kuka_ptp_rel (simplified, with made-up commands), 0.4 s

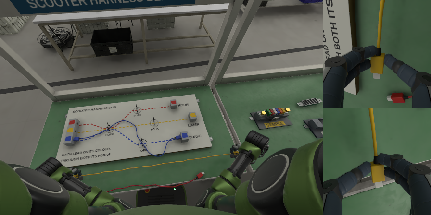R joints 47 -12 112 -19 -111 -57, 290 -446 63, 31 0 -95, 94 9 31, 11, tips 0 -16 144, 12 9 146, -12 15 146. L joints 60 -19 117 -20 -109 -61, 211 453 63, 30 5 -95, -95 -6 -30, 12, tips 0 17 145, 12 -9 147, -12 -15 146. Torso joints 816. Base. Camera 100 -4 901, 54 -3 -84, -5 -100 0

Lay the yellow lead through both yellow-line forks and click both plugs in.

R: PTP_REL {A1 -0.95, A2 5.76, A3 0.93, A4 11.33, A5 0.10, A6 3.48}
R: GRIP(0.0)
L: PTP_REL {A1 -5.00, A2 1.88, A3 5.02, A4 11.72, A5 -0.61, A6 6.95}
L: GRIP(0.0)
L: SET_thumb({thumb_x 0.0, thumb_y -6.9, thumb_z -3.7})
L: SET_index({index_x 0.0, index_y 5.0, index_z -3.8})
L: SET_middle({middle_x 0.0, middle_y 5.8, middle_z -2.7})
